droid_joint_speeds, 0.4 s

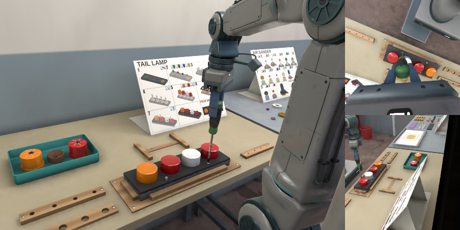R joints 14 -8 -6 115 -1 73 133, 368 -120 1076, 0 -1 -100, -46 89 -1, 31. Torso joints 430. Base. Camera -117 388 1351, 74 -55 -40, -57 -82 6

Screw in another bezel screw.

[-0.18, 0.01, -0.17, -0.02, -0.03, 0.02, -2.16, 0.81, 0.001, 0.000, 0.000, 0.000]
